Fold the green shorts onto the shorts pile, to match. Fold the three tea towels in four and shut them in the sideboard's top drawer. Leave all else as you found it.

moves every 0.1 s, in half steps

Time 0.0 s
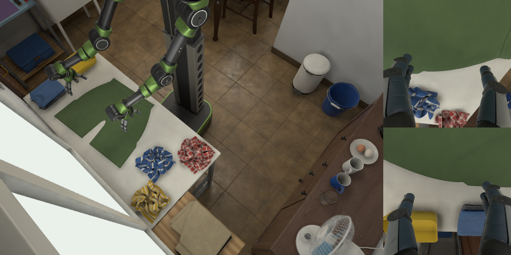C565 R292865500500600500443500418126t500425646i512574647m488574647e355784525 L390870434500600500557500582126t500575645i512426647m488426647e450786462

R503498502 L503498502
L502496497497498501500
L504490489494494503500
L507482479490490506500
R503496499 L511474469486486508500
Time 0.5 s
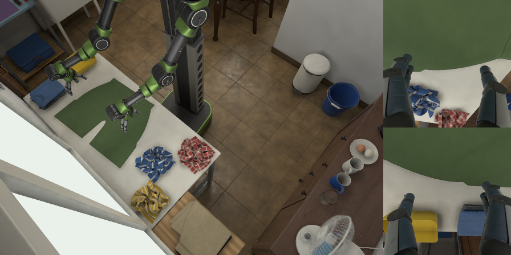C565 R292865500500600500443500418126t500425646i512574647m488574647e355784525 L390869432499600497554503584126t500575645i512426647m488426647e452787462

L514468460481482510500
L515462453478478510500
L519458451475476511500
L521456447475476511500
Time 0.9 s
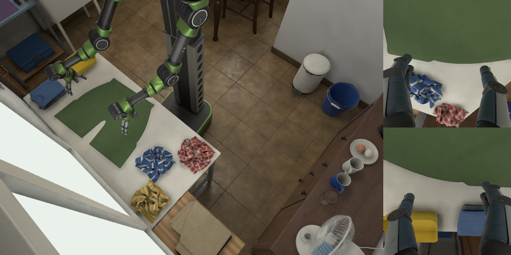C565 R292865500500600500443500418126t500425646i512574647m488574647e355784525 L392864424494599485544516589126t500575645i512426647m488426647e459791465

L524454447474474513500
L525454445474474513500
L527454444475474511500
L529452445474474508500
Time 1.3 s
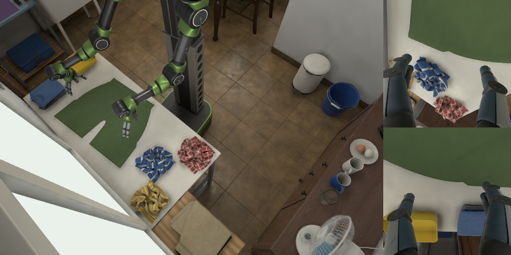C565 R292865500500600500443500418126t500425646i512574647m488574647e355784525 L396856415491595470529531590126t500575645i512426647m488426647e465794467

L531450446475474507500
L532448445476472505500
L535448444476470502500
L536446442477470500500
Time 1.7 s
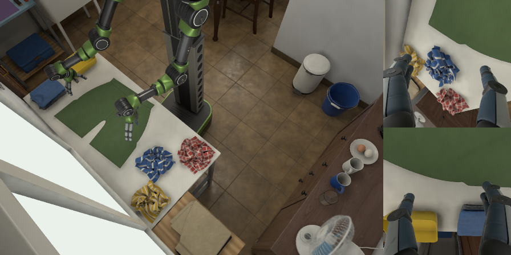C565 R292865500500600500443500418126t500425646i512574647m488574647e355784525 L401847405494590456513545589126t500575645i512426647m488426647e469795468

L538446441477470500500
L541444441478470501500
L544444440478470501500
L547442439478468501500
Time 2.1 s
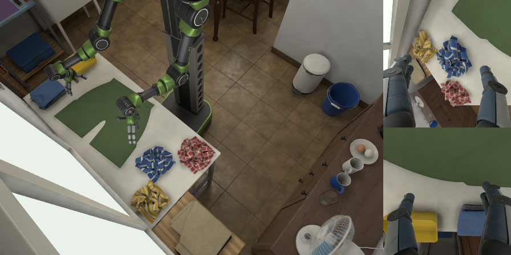C565 R292865500500600500443500418126t500425646i512574647m488574647e355784525 L407838395503583445498555583126t500575645i512426647m488426647e470795468

L547440439477468500500
L549438438477470500500
L548440440478472501500
L549444443479472500500
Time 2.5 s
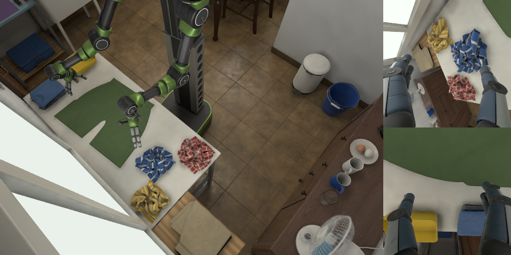C565 R292865500500600500443500418126t500425646i512574647m488574647e355784525 L415828384513576436484566574126t500575645i512426647m488426647e471795466

L544452451484476500500
L535460463487482499500
L524472475491488499500
hold
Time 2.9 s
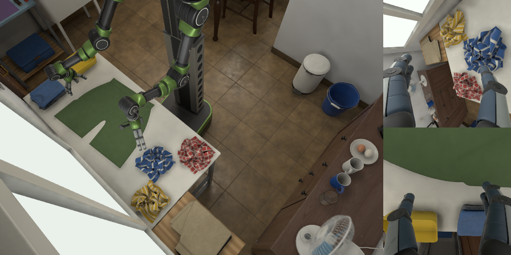C565 R292865499500600500443500418126t500425646i512574647m488574647e355784525 L421821377521570432475571566126t500575645i512426647m488426647e471795464

L506494497
hold
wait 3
L504498500
L506498501
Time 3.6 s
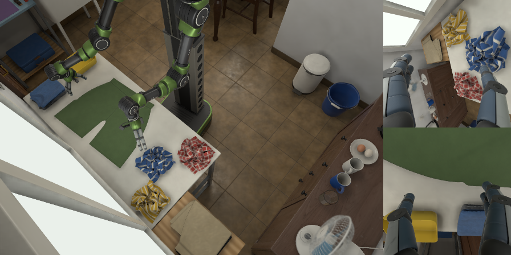C565 R292865500500600500443500418126t500425646i512574647m488574647e355784525 L422820376522569431475572565126t500575645i512426647m488426647e471795464

hold
hold
hold
R500498493500504504500t500501500i500499500m500499500 L499504509501500503500t500499500i500501500m500501500
R495498481497506510500t500505502i500496501m500496501 L496508519t500497500i500503500m500503500
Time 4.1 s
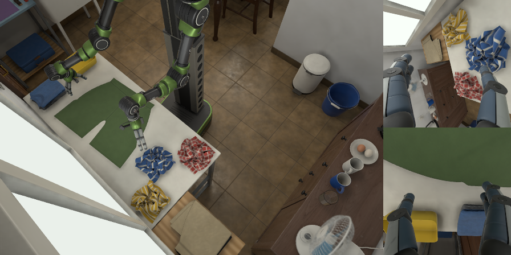C565 R292865499500600500443500418126t500425646i512573647m488573647e355784525 L422820376521570431475572565126t500575645i512426647m488426647e471795464

R490498465496512516500t500503501i500498501m500498501 L492514530503500506500t500494502i500504502m500504502
R488496452495516520500t500509503i500493502m500493502 L489518540505500507500t500497500i500503500m500503500
R485494441493522524500t500502499i500497499m500497499 L487524550507500511500t500496501i500504501m500504501
R483492433491526527500t500499500i500500499m500500499 L486526557509498512500t500488503i500509502m500509502
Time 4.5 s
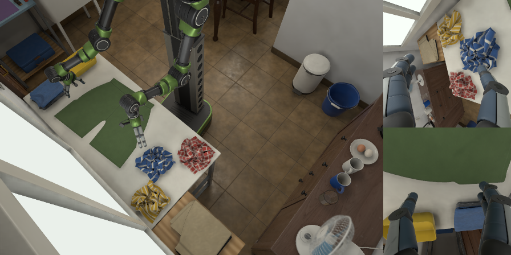C565 R290865492489599498437492423118t500432648i512567648m488567648e356784523 L420824382519572433472569567122t500570646i512431648m488431648e473796467

R485490429489528528500t500508501i500494501m500494501 L486528561510498510500t500497499i500503499m500503499
R488488429489530528500t500501498i500497499m500497499 L486526564510500510500
R492486429488532525500t500500498i500497499m500497499 L488526565510500510500t500502497i500500498m500500498
R496486431487532523500t500499498i500499499m500499499 L489524563510500510500t500498499i500502499m500502499
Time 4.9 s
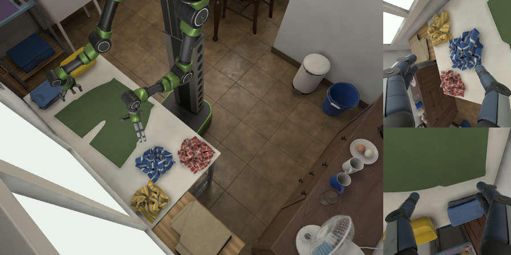C565 R287863480473596495427477436113t500434646i512564647m488564647e358784519 L417828393514577437467563570114t500566646i512435647m488435647e476798472

R500484431486532520500t500503499i500497499m500497499 L491526564512498511500t500496500i500504500m500504500
R502484432486532520500i500496500m500496500 L491524564513498510500t500496501i500502501m500502501
R507482432486534517500t500504500i500496500m500496500 L493522565513498510500t500487502i500510502m500510502
R508482433484536516500t500505500i500495500m500495500 L494522566513498510500t500496500i500504500m500504500
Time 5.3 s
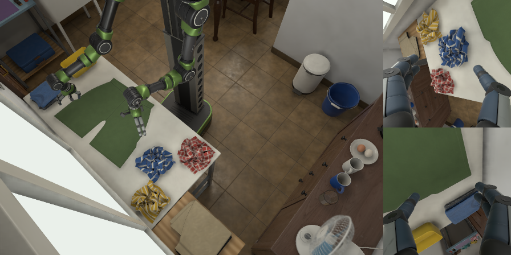C565 R286861468461592495420464453106t500437645i512560647m488560647e359783516 L415833403511581443463557574103t500560646i512439648m488439648e479799476

R513482434483536513500t500505500 L496522567513500510500t500498499i500502499m500502499
R516482436484536512500t500505500i500495500m500495500 L496520567514500508500t500499499i500501499m500501499
R521482436485536510500t500505500i500495500m500495500 L499518566514498508500t500497499i500503499m500503499
R524482438484536507500t500505500i500495500m500495500 L499518566514498508500t500496500i500504500m500504500
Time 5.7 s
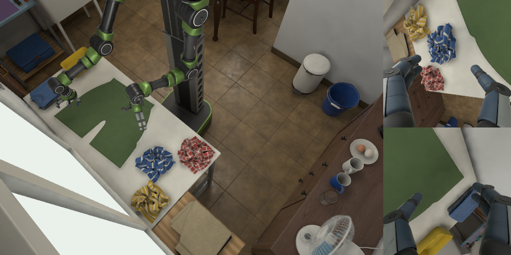C565 R288858457454589496415454474095t500443646i512555647m488555647e361782512 L414836415507586449460549578094t500555646i512444647m488444647e484800481

R529482441483536506500t500505500i500495500m500495500 L502516565514498508500t500496500i500504500m500504500
R531482442484538504500t500505500i500495500m500495500 L504516565515498506500t500495500i500505500m500505500
R536484442483538502500t500505500i500495500m500495500 L505514567515498506500
R539484444484538500500t500505500 L506512566513498505500t500495500i500505500m500505500
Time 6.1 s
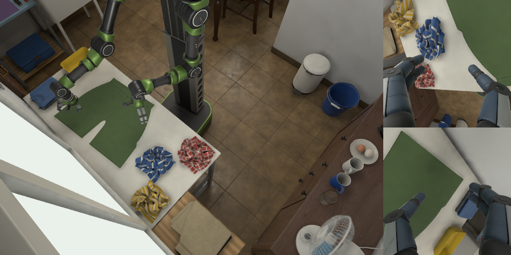C565 R293855447450587498413450498083t500449645i512549647m488549647e363782509 L413839426504590456457541581084t500550646i512449647m488449647e488800484

R544486444483538497500t500514500i500490500m500490500 L506512566513498505500t500496500i500505500m500505500
R545484445484538496500t500505500i500495500m500495500 L506512566515498506500t500495500i500505500m500505500
R547484446483536493500t500503500 L509510565516498504500t500496500i500505500m500505500
R551484447483536493500t500507499i500493499m500493499 L512510564516498504500t500495500i500505500m500505500
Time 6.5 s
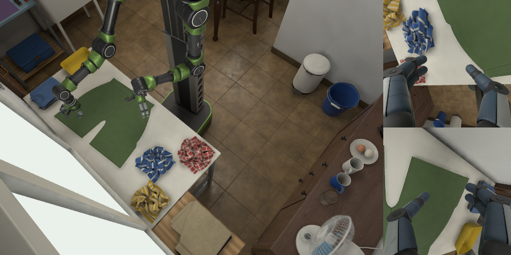C565 R300853438452588501414453521068t500457646i512543647m488543647e366782506 L414841437502593464455533583074t500545646i512454647m488454647e493800488

R555486449484536491500t500502500i500497500m500497500 L512508564516498504500t500496500i500505500m500505500
R558486448485536489500t500506500i500496500m500496500 L513506563514498504500t500495500i500505500m500505500
R561486450486536488500t500501500 L514506564515498502500t500496500i500505500m500505500
R563486451486536485500t500506500i500496500m500496500 L514504564515498502500t500493500i500505500m500505500
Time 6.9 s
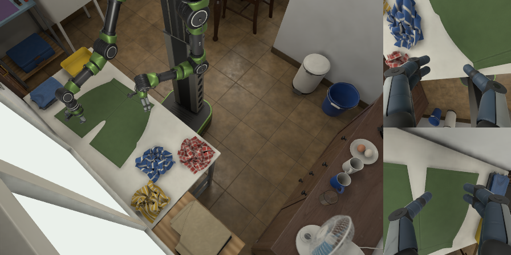C565 R309851429458591503419461543059t500462645i512538646m488538646e368781504 L416843447500596472454525585063t500540646i512460647m488460647e498800491

R566486450487536483500t500502500 L515504562517498503500t500484497i500512498m500512498
R567484451488534481500t500506500i500496500m500496500 L515502562517498503500t500495500i500505500m500505500
R570484450488534481500t500501500 L516502560515498502500t500498500
R574484452487532479500t500506499i500496500m500496500 L517500558515498502500t500502501i500502501m500502501
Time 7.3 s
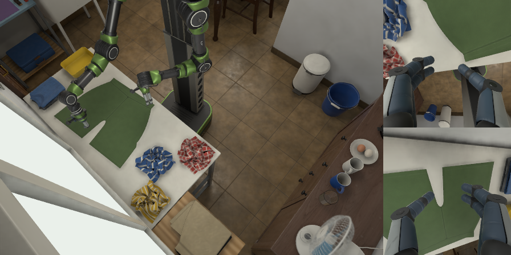C565 R320849420468595505426472561051t500467645i512535646m488535646e371781501 L418843458499598481452517586047t500531645i512467646m488467646e503800493

R575484453488532477500t500513497i500490498m500490498 L519500559516498500500t500497500i500502500m500502500
R577482454489532475500t500503500i500495500m500495500 L522498559516498500500t500498500i500503500m500503500
R579482455491532476500t500500501i500499500m500499500 L522498559516498500500t500496499i500503499m500503499
R578480457492530474500t500503500i500497500m500497500 L521498556514498499500t500490498i500508499m500508499
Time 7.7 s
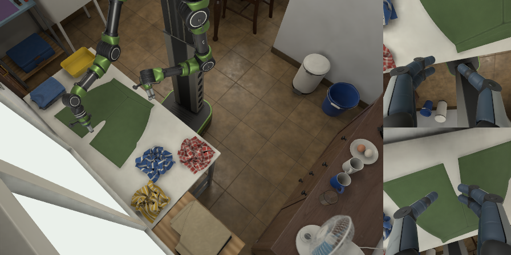C565 R333847412482598503436486576039t500473645i512529646m488529646e374780499 L421843468499599490451509587043t500529645i512470646m488470646e508799495

R576480460492528474500t500500501i500500501m500500501 L520496553514498499500t500499500i500501500m500501500
R569480464493526475500t500505499i500496500m500496500 L519496548514498499500t500494499i500505499m500505499
R559484469495520481500t500499501i500498501m500498501 L517496539512500500500t500503502i500501501m500501501
R545486478496516486500t500504499i500497499m500497499 L513498530509500501500t500497500i500503500m500503500
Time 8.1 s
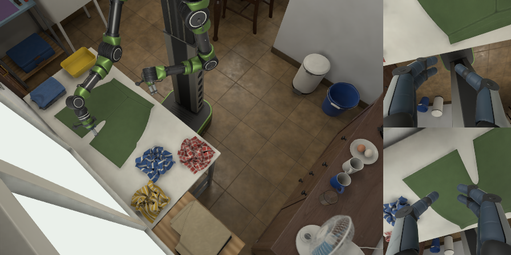C565 R345844405496600501448497585034t500475645i512526646m488526646e376780497 L424843476500600497450502587032t500524644i512474646m488474646e512798496

R528492488496508491500t500498501i500499500m500499500 L508498518t500492498i500506499m500506499
R514494496499504495500 L504498509t500502500i500500501m500500501
Li500498501m500498501
Li500497501m500497501
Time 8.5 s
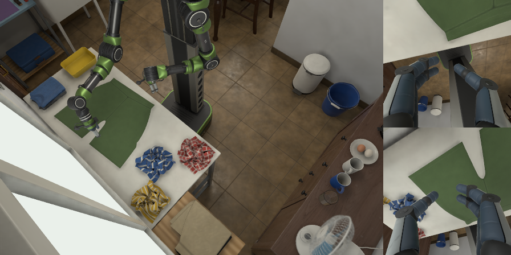C565 R349843404500600500451500587034t500474646i512525646m488525646e377780497 L425843478500600500451500587031t500524644i512476647m488476647e513798496

Lt500503501
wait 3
R502498504
hold
hold
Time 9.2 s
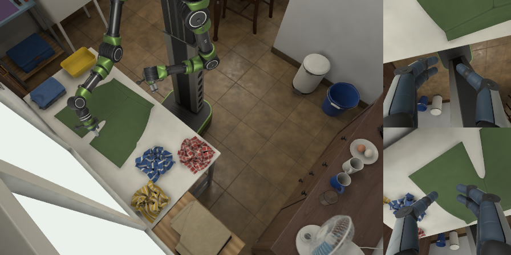C565 R349843404500600500451500587035t500474646i512525646m488525646e377780497 L425843478500600500450500587035t500527645i512475647m488475647e513798496

hold
B500499501
B502495509
B505486523
